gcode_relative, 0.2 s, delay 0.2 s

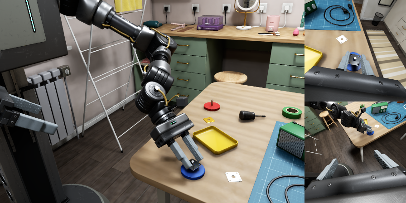R 435 -91 221, 18 74 -64, 98 -22 2, 110. L 645 168 38, 78 -15 -61, -19 -98 0, 33. Camera 903 -269 454, -60 68 -43, 77 64 -6

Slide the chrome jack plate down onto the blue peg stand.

T2 G91 G1 X0.0 Y-0.2 Z-4.3 A0.0 B0.0 C0.0 S0.0
